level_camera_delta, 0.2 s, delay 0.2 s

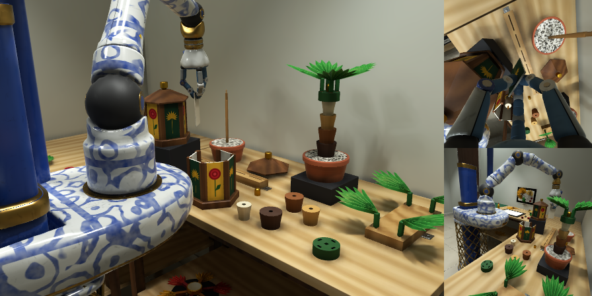R -86 222 1353, 2 99 11, 99 0 -15, 0, tips 0 -9 146, 6 5 145, -6 4 145. Base. Camera 1247, -1 29 96, 100 2 0

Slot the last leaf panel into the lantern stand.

R530492399496579503504t500515491i484488488m515489489 B500500500
